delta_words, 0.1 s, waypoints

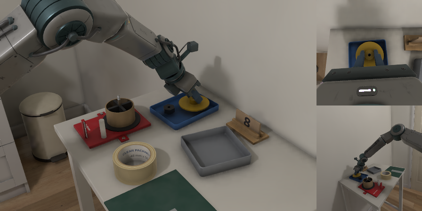R 83 555 938, 46 82 34, 60 0 -80, 28. Base. Camera 1457, -2 53 85, 100 4 0

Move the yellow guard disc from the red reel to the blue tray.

R right 2 down 14 away 1 tipaway 0 close 10 B500500500
